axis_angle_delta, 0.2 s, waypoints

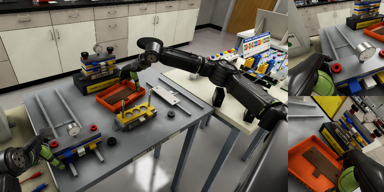R 674 -148 65, 0 0 -100, 98 19 0, 59, tips 15 -4 124, 15 98 126, 6 43 72, -10 41 61, -21 40 57. L 576 267 23, -8 -50 -86, -99 15 0, 70, tips 15 12 123, 15 -104 124, 7 -43 74, -10 -40 66, -22 -39 59. Camera 127 369 564, 52 -61 -59, -72 -69 7

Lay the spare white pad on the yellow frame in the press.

right position: -1.4 -2.9 -0.1; rotation: 0.00 0.01 1.00 9.5; gripper: 6.0; thumb: 0.0 0.0 0.0; index: 0.0 0.0 0.0; middle: 0.0 0.0 0.2; ring: 0.0 -0.2 0.2; little: 0.1 0.0 0.1
left position: 0.0 0.0 0.0; thumb: 0.0 0.1 0.0; index: 0.0 0.0 0.0; middle: 0.0 0.0 0.0; ring: 0.0 0.0 0.0; little: 0.0 0.0 0.0
